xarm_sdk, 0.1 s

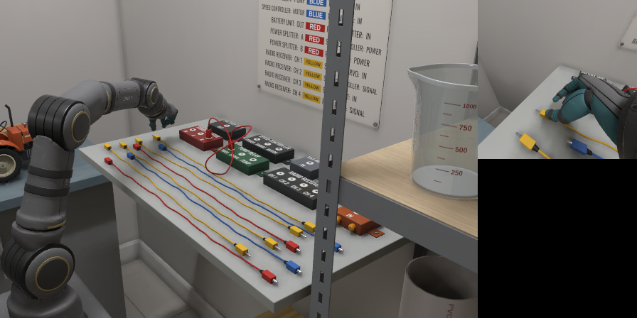R 505 335 43, 1 59 -81, 100 4 4, 10, tips 12 23 104, 13 56 105, 5 36 62. Base. Camera -134 -864 511, 56 73 -39, 80 -61 0
arm.set_servo_cartesian([505.1, 335.2, 42.8, 177.4, -36.2, 93.6])
arm.set_gripper_position(108)
arm.move_thumb(12.3, 23.3, 104.5)
arm.move_index(12.9, 55.8, 105.4)
arm.move_middle(5.2, 36.4, 62.0)
base.move(0.0, 0.0, 0.0)

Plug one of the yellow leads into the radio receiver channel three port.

arm.set_servo_cartesian([501.8, 338.5, 15.9, 179.9, -44.5, 90.0])
arm.set_gripper_position(106)
arm.move_thumb(11.9, 23.2, 104.9)
arm.move_index(12.8, 56.0, 105.4)
arm.move_middle(5.1, 35.8, 61.6)
base.move(0.0, -0.1, 0.0)
